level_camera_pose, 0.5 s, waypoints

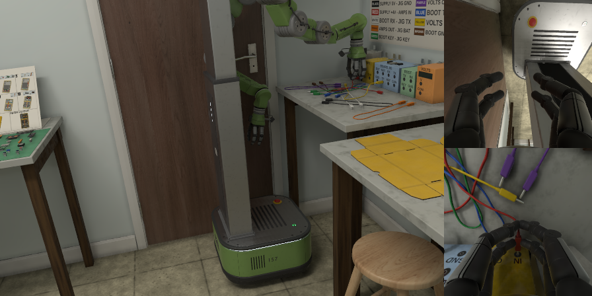R 622 419 1947, 0 100 0, -23 0 97, 0, tips 18 -1 147, 18 8 147, -18 10 146, -18 -11 145. L 95 705 1960, -24 97 -5, 19 0 -98, 50, tips 18 33 146, 18 -33 146, -18 -33 146, -18 33 146. Base. Camera 1305, -4 35 94, 99 10 0
R655605737500600500477500597000t500500500i500500500m500500500r500500500 L524676740476597495519500402050t500500500i500500500m500500500r500500500 B500500500

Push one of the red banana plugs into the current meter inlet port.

R659604737499600500477500597000t500529479i500458469m500461473r500538475 Li500500501m500500501r500500501
